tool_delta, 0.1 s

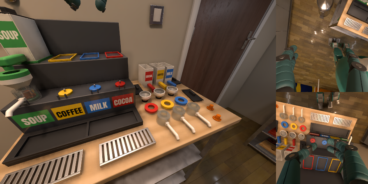R -88 -55 218, -1 100 1, -83 0 -56, 25, tips 0 -22 145, 12 21 147, -12 21 147. L -365 -79 -174, 0 100 0, 79 0 61, 126, tips 0 75 145, 12 -74 147, -12 -74 147. Base. Head -38 31. Camera 283, 0 52 85, 100 0 0

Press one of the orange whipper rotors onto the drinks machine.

R512457528500500507501t500500501i500500500m500500500 L500500500500500500500 B500500500
